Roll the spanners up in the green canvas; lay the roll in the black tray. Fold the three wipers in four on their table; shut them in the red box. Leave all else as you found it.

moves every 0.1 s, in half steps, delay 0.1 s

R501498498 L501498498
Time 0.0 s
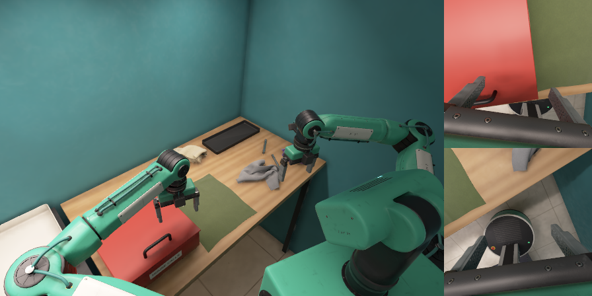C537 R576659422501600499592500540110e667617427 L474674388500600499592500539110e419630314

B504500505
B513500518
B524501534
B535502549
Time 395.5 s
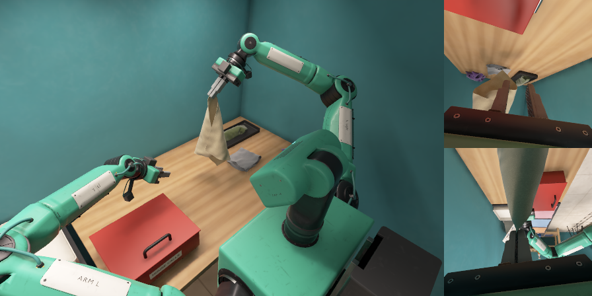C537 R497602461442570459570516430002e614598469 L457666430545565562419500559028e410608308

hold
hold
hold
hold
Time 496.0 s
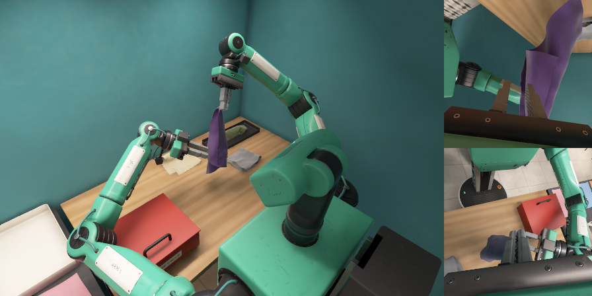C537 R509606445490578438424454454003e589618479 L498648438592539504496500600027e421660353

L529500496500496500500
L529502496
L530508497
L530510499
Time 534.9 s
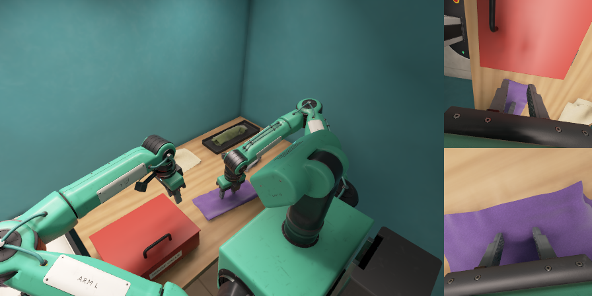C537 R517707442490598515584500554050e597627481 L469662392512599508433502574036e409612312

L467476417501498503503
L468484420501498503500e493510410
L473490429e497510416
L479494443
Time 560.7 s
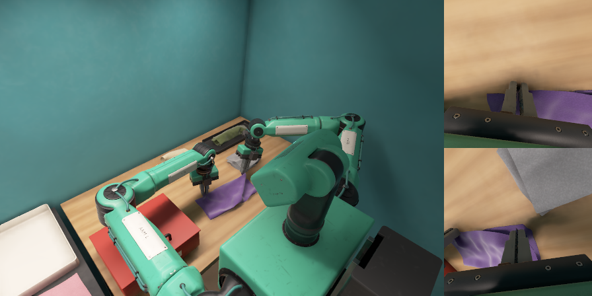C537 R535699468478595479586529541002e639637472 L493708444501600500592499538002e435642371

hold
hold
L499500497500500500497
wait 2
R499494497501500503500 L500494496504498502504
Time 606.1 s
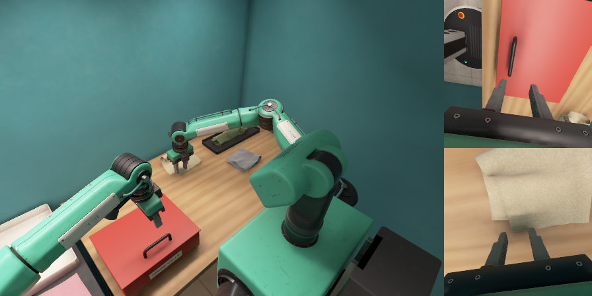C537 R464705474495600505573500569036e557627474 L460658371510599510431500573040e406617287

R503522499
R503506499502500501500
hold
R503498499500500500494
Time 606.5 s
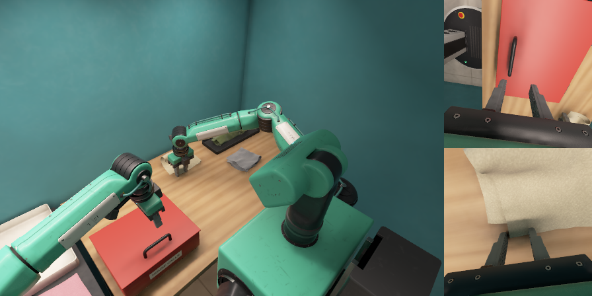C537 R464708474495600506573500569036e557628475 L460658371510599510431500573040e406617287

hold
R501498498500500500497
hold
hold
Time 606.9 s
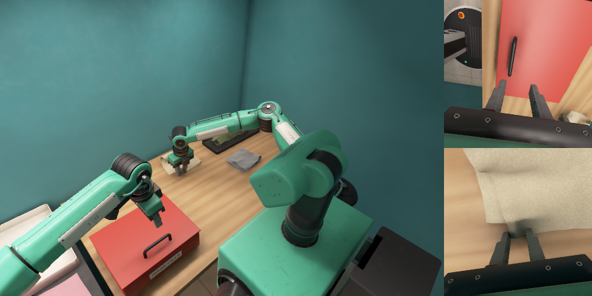C537 R464708474496600505573499569027e556628475 L460658371510599510431500573040e406617287

R503498499499500502494
hold
R502498501500500500497
hold
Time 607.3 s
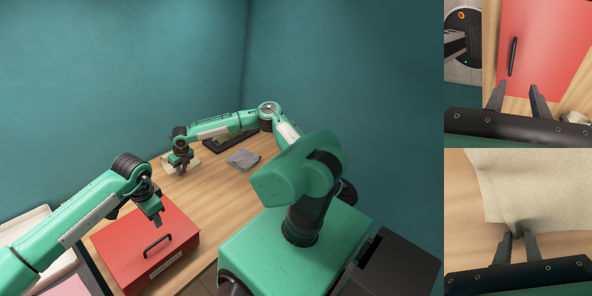C537 R464708474495600505573500569018e557628475 L460658371510599510431500573040e406617287

hold
R503500499500500500494
R503498499
hold
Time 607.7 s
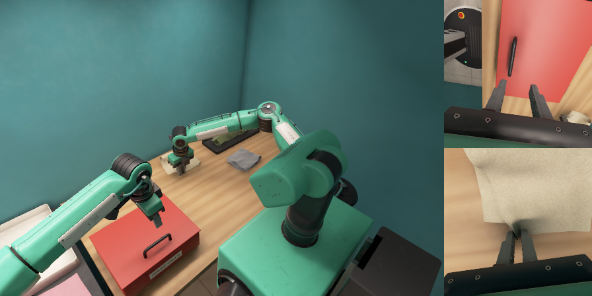C537 R464708474495600505573500569012e557628475 L460658371510599510431500573040e406617287

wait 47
R503498499500500500496
hold
R501500498500500500497
hold
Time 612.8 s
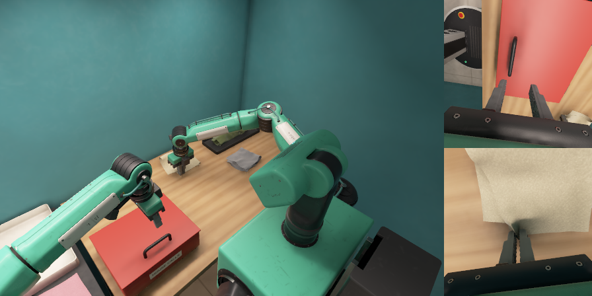C537 R464708474496600505573500569002e557628475 L460658371510599510431500573040e406617287

R503498499500500500505
R503498499500500500497
R503498499500500500497
Re493496496
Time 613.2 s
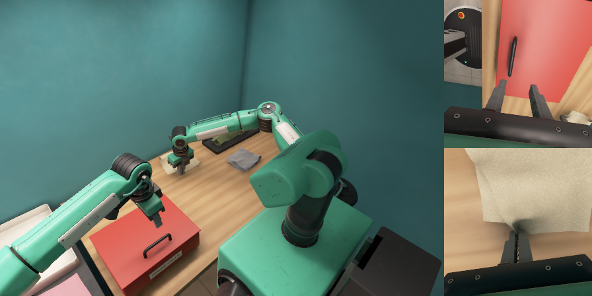C537 R464708474496600505573500569002e556628475 L460658371510599510431500573040e406617287

hold
hold
hold
R502496501498496504504 L501498507501502498500
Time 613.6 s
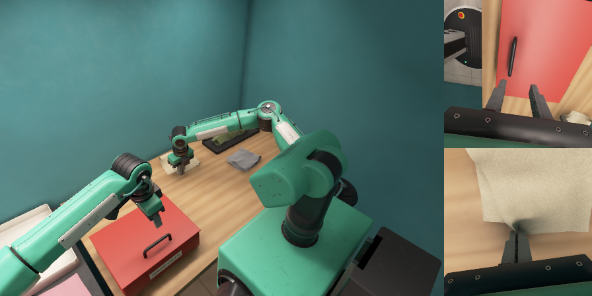C537 R464708474496600505573500569002e556627474 L460658371510599510431500573040e406617287

R502494501497492505500 L497500519504502497500
R502490501497490505500 L493502532504502497500
R502486501498490504500 L487502545503502499497
R504482502496490503500 L483502558501504498497
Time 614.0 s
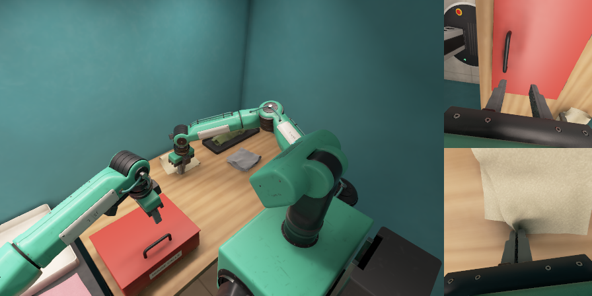C537 R464706474492600503568503573002e558628475 L458659376512599511432500574038e406618289

R504482502496490503500 L481502566502504496500
R505480503497492505500 L480504573504502497500
R505478503497492505500 L478504576505502498500e501502556
R507476504496490505500 L480504577e503500557
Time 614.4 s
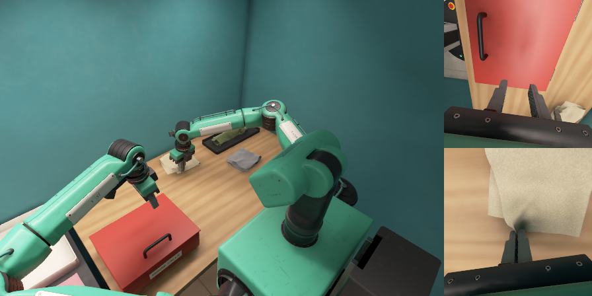C537 R465702475489599500563507578002e562627476 L453660393515598513434500575037e405619303

R506478505496488503500 L480506577504502497500e505504563
R505478507496482507500 L482510582504504495500e506508565
R506478510495474511500 L482514587507506495500
R511478514495472511500 L483520594507506495500
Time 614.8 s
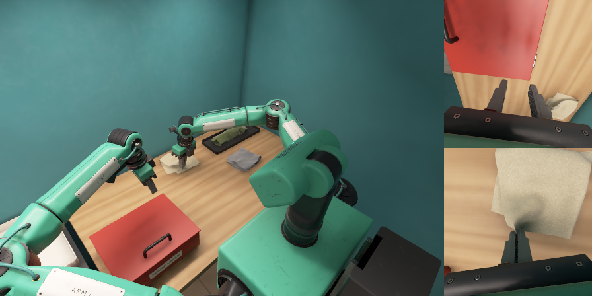C537 R466698477484599495551512585002e566628478 L449662411518597515437500577037e407620316

R512476517497472512500 L481524598507506495500
R512476517496470513500 L481528602508506493500
R513478520494470513500e523510507 L484532601508506493500
R514480518495472511500 L487532594507506495500
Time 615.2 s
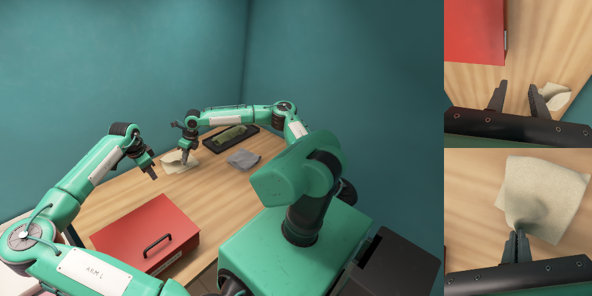C537 R468693481477597487530519593002e573630480 L445669433524595518440500580037e410627332

R511480514497472512500 L491532587507504495500
R511484514498474513500 L494534580507504495500
R509488513498476513500 L497536574504502495500
R508490511499478511500 L499538571504502497500
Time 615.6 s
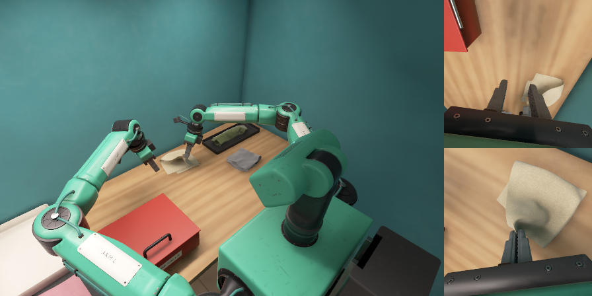C537 R470690485472594481509523597002e578632481 L444676451529594520443500582037e416633347

R510490512501478512500 L501542572504502497500
R510490512501478512500 L502542568504502495500
R508490511501478512500 L502542563504502495500
R506490510499478511500 L502538555504502497500
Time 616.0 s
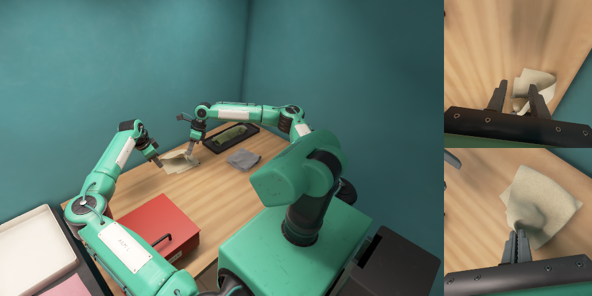C537 R472688488467591476491522597002e581635482 L444686467533592521445501583037e425639361

R504492506499478511500 L503532544504502497500
R504494502501478512500 L503522530504502497500
R503496499501480512500e502510501 L500514518505502498500
R501496498501488507500 L501504507
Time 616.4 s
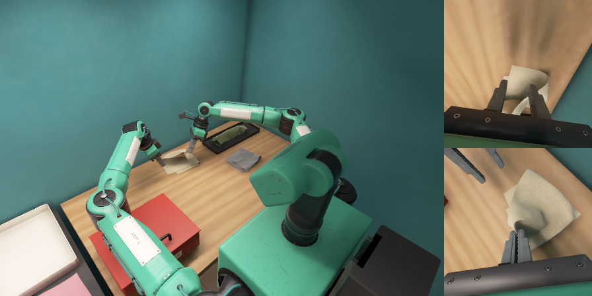C537 R473688489464589471476521595002e583638482 L445691474535591522446500584037e431643367

hold
L500498496500500500500
hold
hold
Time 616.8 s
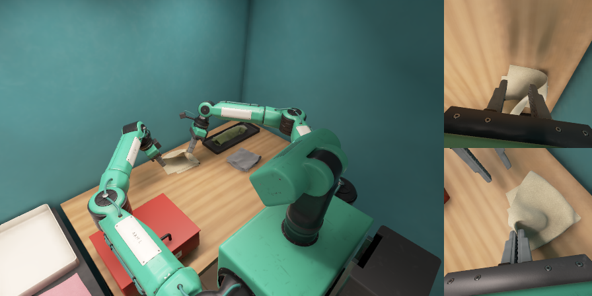C537 R473687489463588470472520594002e583638482 L445692475535591523446500584037e432643368

hold
R498496495
hold
hold
R500498496
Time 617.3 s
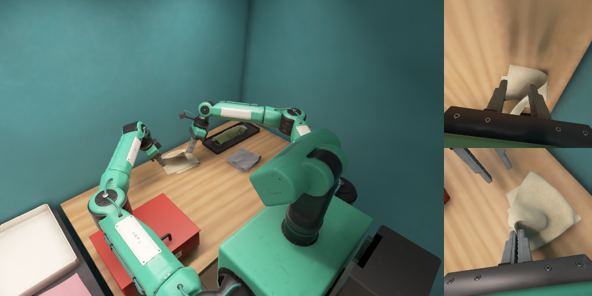C537 R473687489463588470472520594002e583638482 L445692475535591523446500584037e432643368

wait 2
L506502501499500502500
L513510506498500504500
L517518511496500507500
L519524511494500508500
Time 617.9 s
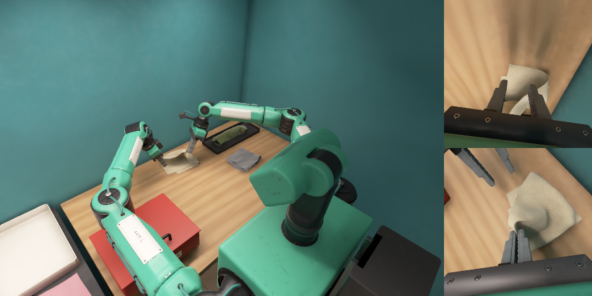C537 R473687489463588470472520594002e583638482 L447694476533592521446499584037e434644371

L517528511494500508500
L513530506496500509500
L506530501496500507500
L501530498497500505500
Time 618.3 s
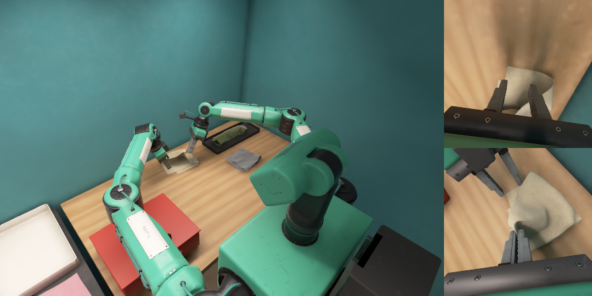C537 R473687489463588470472520594002e583638482 L449701479527595518446500584037e439645375

L502528496
L502526496
L500520496
L500512496
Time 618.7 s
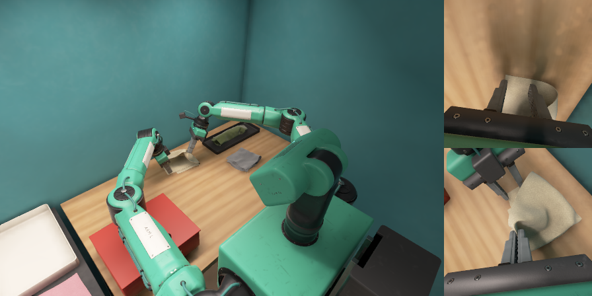C537 R473687489463588470472520594002e583638482 L450707479526595517447500584037e440648376

L500504496
hold
L500500496499500502494
hold
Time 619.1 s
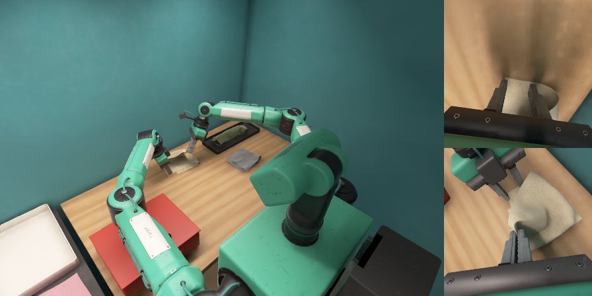C537 R473687489463588470472520594002e583638482 L449707479526595517447500585031e440649376

L501500498500500500497
hold
hold
L500500496500500500494
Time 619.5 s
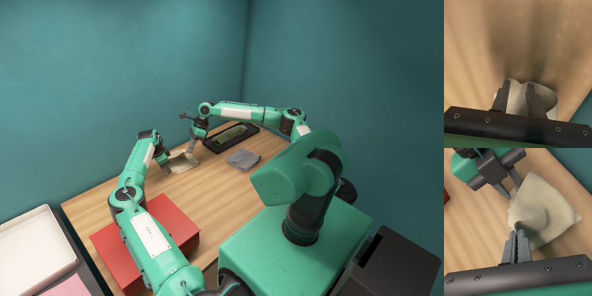C537 R473687489463588470472520594002e583638482 L449707479526595517446500584028e441649376

hold
L500500496500500500497
hold
L502500496502500501494
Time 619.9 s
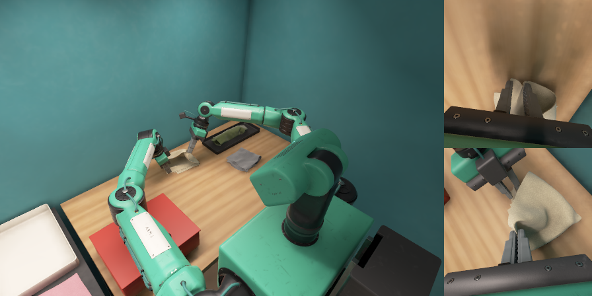C537 R473687489463588470472520594002e583638482 L449707479526595516446500584019e441649376

hold
L500500496500500500497
hold
L502500496500500500503
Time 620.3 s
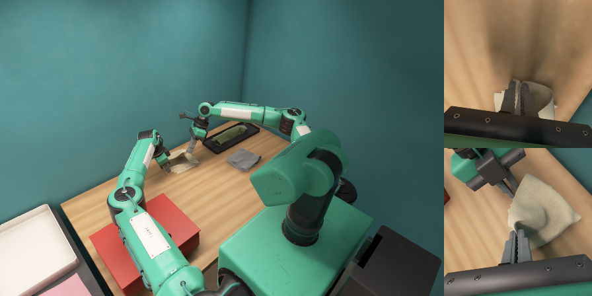C537 R473687489463588470472520594002e583638482 L449707479526595517446499584009e440649376

L500500496500500500497
L499500497500500500496
hold
L502500496500500500497
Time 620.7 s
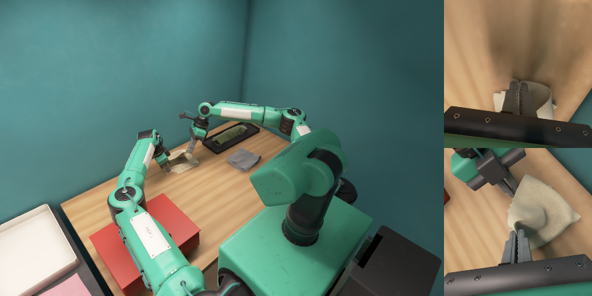C537 R473687489463588470472520594002e583638482 L449707479526595517446500584007e441649376

hold
hold
hold
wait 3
R503494499502498501500 L500494496505508504500
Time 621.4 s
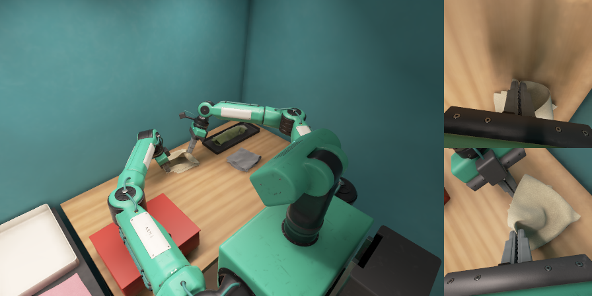C537 R473687489463588470472520594002e583638482 L449707479526595517446500584003e441648376

R504492500504496502500 L497486492511516510500
R507486499505496503500 L495472487512518512500
R512482499505496503500 L495460484512518512500
R515478501505496503500 L495452482512518512500
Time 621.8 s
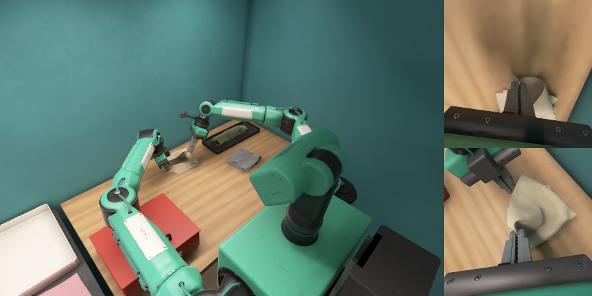C537 R474685489463588472469517594002e585637482 L448703477520596521458489590003e435645371

R515478501505496503500 L494448479512518512500
R515474501505496503500 L496446480512518512500
R517472502505494503500 L498446481512518512500
R519470503507494504500 L503448481509522513500
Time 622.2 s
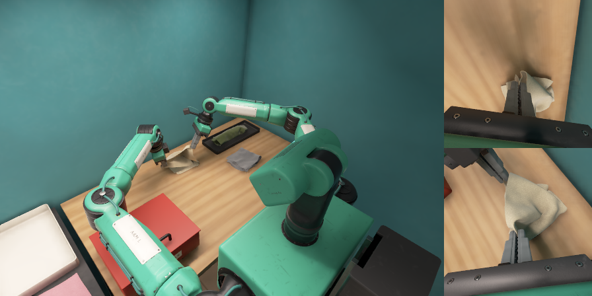C537 R478680490462589474466512593002e589635482 L448692473514595527472477593003e429638365

R519470503509492504500 L505450480508524515500
R521466503509492504500 L510450480507526517500e493468488
R521462503509492504500e519482498 L509446478507526517500e494462486
R523458503509492504500 L511444477505526516500
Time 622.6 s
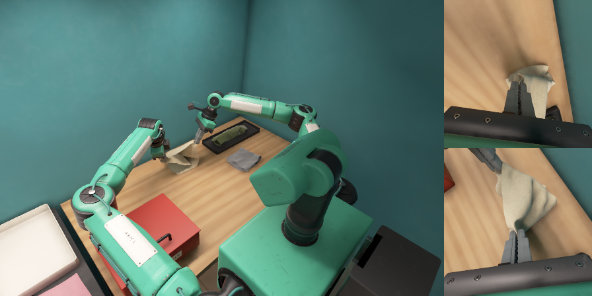C537 R482673492460589478461505592002e594632482 L449681470508595531493470595003e426631360

R524456501511492505500 L514442476507526517500
R524456501511492505500 L514444476508526515500
R523456503510492503500 L514444476506526514500
R521454499510492503500 L513444478505526516500
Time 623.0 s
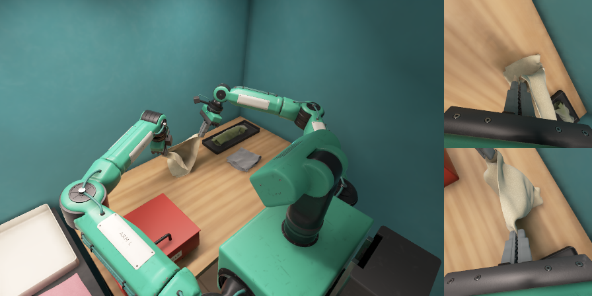C537 R487664492458589482455497589002e599629482 L452670465504594535515465592003e424623356

R520452496510492503500 L515444478503526517500
R522450495508492502500 L517444475503524517500
R523450494508492502500e512476495 L517442475503524517500
R523450494511492501500e514476494 L517442475503526517500
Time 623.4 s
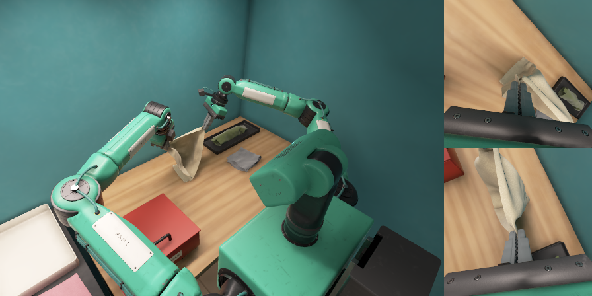C537 R492654492458589485450490586002e603625480 L455658461498593537537466587003e424616352

R521448493511492501500 L516444477501526516500
R519454494510492503500 L511448481503526517500
R514460494510492503500 L510456485503524517500
R512464495508494502500 L509460487502520514500
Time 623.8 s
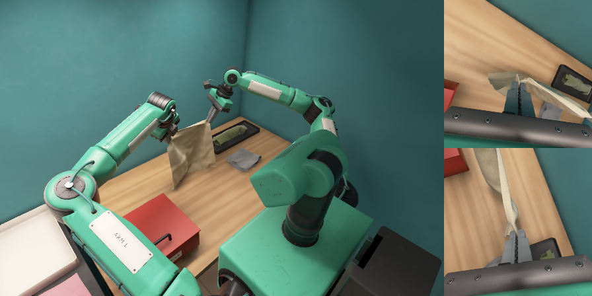C537 R496646491457590490446484582002e606623480 L457648457494592539555470578002e424611350

R510466494506496501500 L509462487501516512500
R510468494504496500500 L508462488500516509500
R510468494504496500500 L507464490500516509500
R507470495504494500500 L507466490500514509500
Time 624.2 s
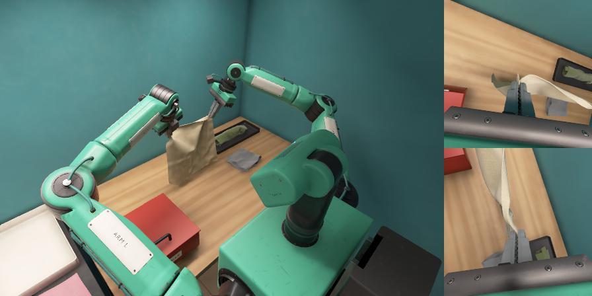C537 R498639491457590492443480580002e607621479 L459640455492591541567474570002e425607349

R505472494506494501500 L507468490501514512500
R505476494506496501500 L504472491501514512500
R505480494506496501500 L504478493500514509500
R504484495504496500500e499490497 L503482495500516509500
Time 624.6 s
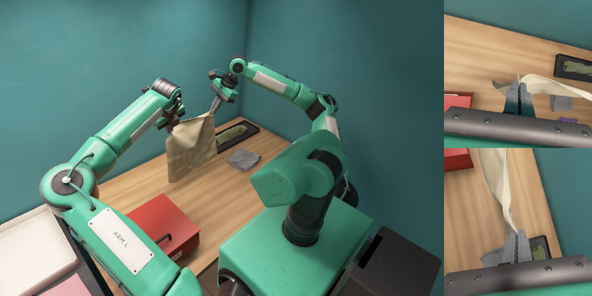C537 R499633490457590494440476576002e607618478 L460634454489590542576480561002e427603348

R502490496504496500500 L500488496500514509500
R501494498 L500494496501508507500
hold
hold
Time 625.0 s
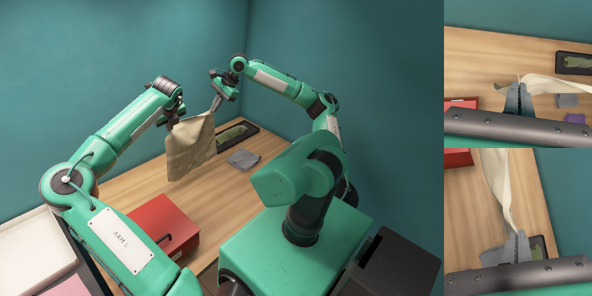C537 R500632490457590495439475575002e608617478 L460632454488589543581484556002e427602347

hold
hold
hold
L498498495
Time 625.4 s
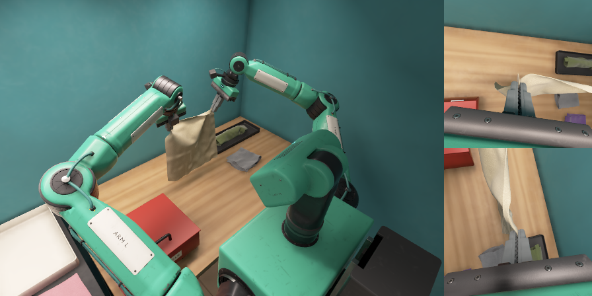C537 R500632490457590495439475575002e608617478 L460632454488589543581484556002e427602347

hold
hold
hold
hold
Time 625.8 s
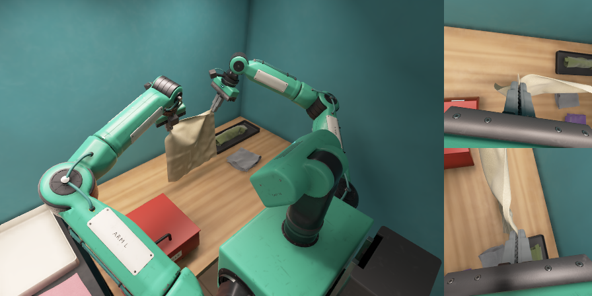C537 R500632490457590495439475575002e608617478 L460632453488589543581484556002e427602347

hold
hold
hold
hold
R512504488 L511506487499500497500
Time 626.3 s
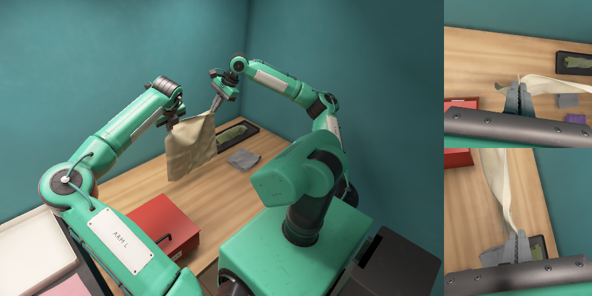C537 R500632490457590495439475575002e608617478 L460632453488589543581484556002e427602347

R526514479 L524514478497500496500
R539522470 L536522468497500496500e495500493
R547528467499498497500 L544528461497500496500
R550534467495498496500 L542534460495500496500
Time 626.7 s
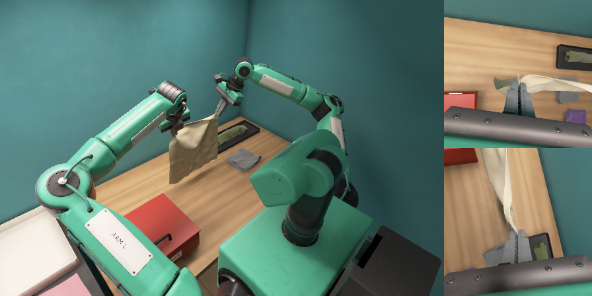C537 R507637485457590495439475575002e616621477 L467637448490590542581483557002e425602345

R547538467495500496500 L541540462494502495500
R543542467495500496500 L540542464492502494500
R541544467495500496500 L538542463493500492500
R538542468494500495500e533516492 L534542463493500492500
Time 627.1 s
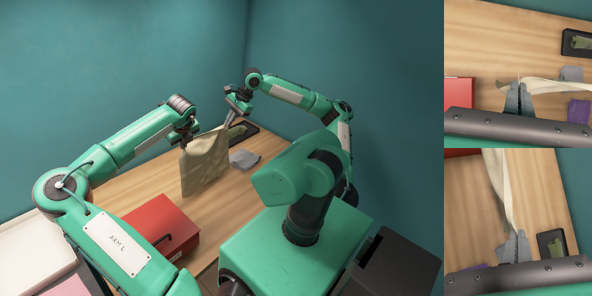C537 R517646479460591492438479576002e626626476 L475646440494593537580482557002e423605345

R532542467494500495500e529512492 L531544464492500494500
R527542467495498496500 L529544468494500495500
R529544468496498494500 L529544468495500493500
R529542468495500496500 L529544468493500492500
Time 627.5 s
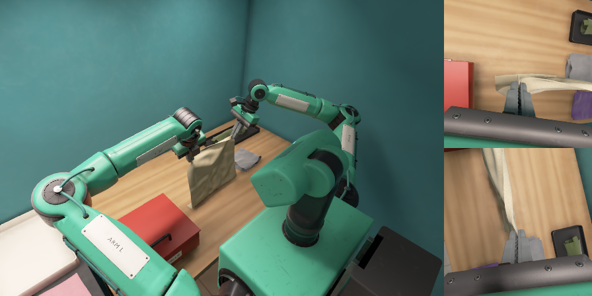C537 R523656472464592488437485576002e632630474 L482656433499595533579481558002e422609345

R529542468495500496500 L529542468492500494500
R530544466494500495500 L530544466492502494500
R533546465494500495500 L533548465493502492500e496520505
R534548463495500493500 L534550463493500492500
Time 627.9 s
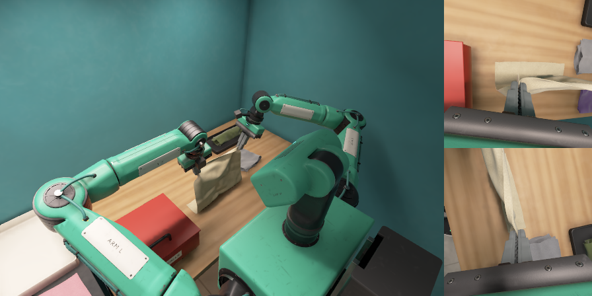C537 R530666465467593485437490577002e639634471 L488666426504596527578481559002e420613345

R534548463496500494500 L534548463493500492500
R531546464495500496500 L531546464493500492500
R530542466494500495500 L530542466493500492500
R530536466494498495500 L529538468493500492500
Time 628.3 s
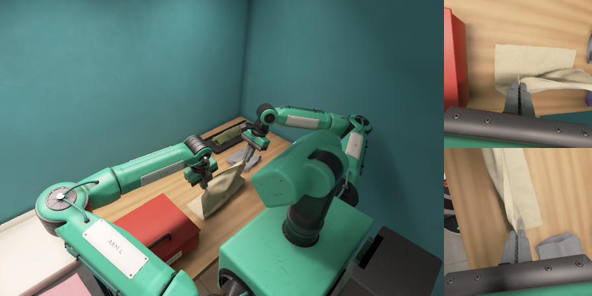C537 R537676458470594481437495577002e644638468 L495676419509597522577479560002e419618347

R530536466494498495500 L530536466493500492500
R529534468495500496500 L530534466492500494500
R529532468496500494500 L529534468492500494500
R528530469496500494500 L528530471494502495500
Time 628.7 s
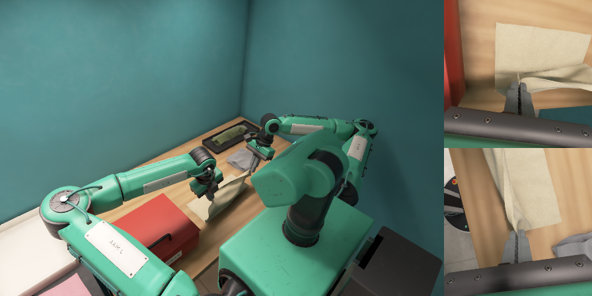C537 R543684451474594478436500577002e649641465 L502684412514598516576479562002e419623348

R525526472495500496500 L522526473495500493500
R518518478495500496500 L518518478493500492500e497510501
R512510486495500496500 L512512484493500492500e499510502
R506504492 L506504492
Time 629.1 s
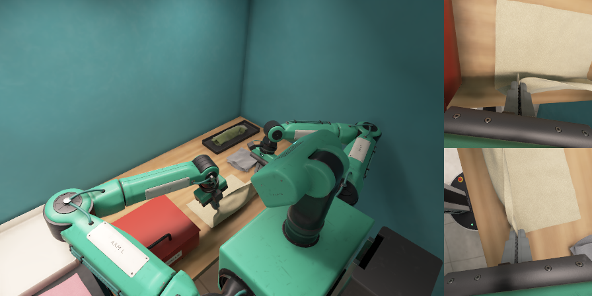C537 R547689447477594475436505577002e652642464 L506689408519598511575479563002e419626349

hold
hold
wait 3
R498490499499498497500 L500492500
R497482501498498495500 L499482502497498501500
